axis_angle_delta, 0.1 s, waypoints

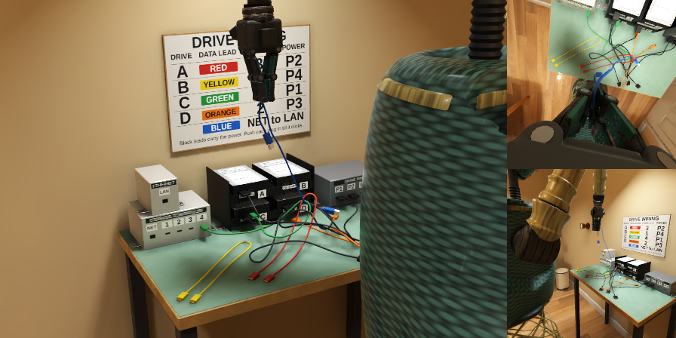R 560 34 389, -9 1 -100, -13 -99 0, 3. Base. Camera -494 692 619, 82 -49 -30, -52 -85 -3

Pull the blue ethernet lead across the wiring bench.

position: 0.4 1.4 2.8; rotation: 0.41 0.15 -0.90 0.4; gripper: 0.0
base: 0.0 0.0 0.0
